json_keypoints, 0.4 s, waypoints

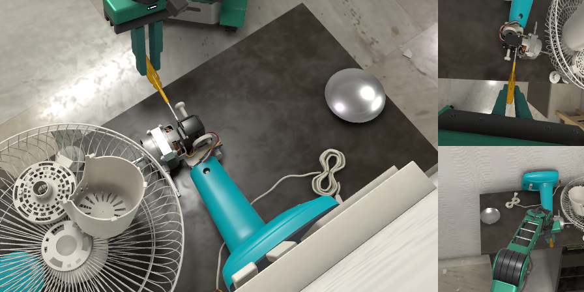R 970 156 87, 27 -4 -96, 64 -74 21, 17. Camera 1404 372 901, -34 -6 -94, -17 98 0
{"arm": {"points": [938.0, 161.1, 202.8, 958.6, 169.9, 83.5, 982.2, 142.4, 91.3]}}

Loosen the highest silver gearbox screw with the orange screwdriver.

{"arm": {"points": [896.9, 205.6, 170.1, 963.7, 166.0, 78.1, 974.2, 156.3, 92.1]}}
